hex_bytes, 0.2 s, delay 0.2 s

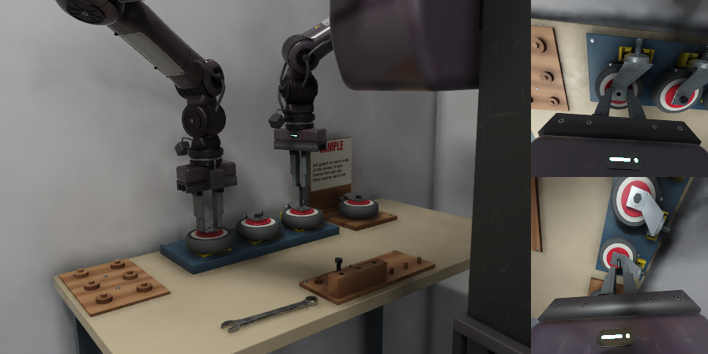R 73 236 1101, 0 100 0, -84 0 54, 11. L -121 286 958, 0 100 0, 81 0 58, 27. Base. Camera 1202, -1 20 98, 100 3 0

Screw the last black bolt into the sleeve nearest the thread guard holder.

8087FA830800800800FF87D580E78F800800800C03800800800
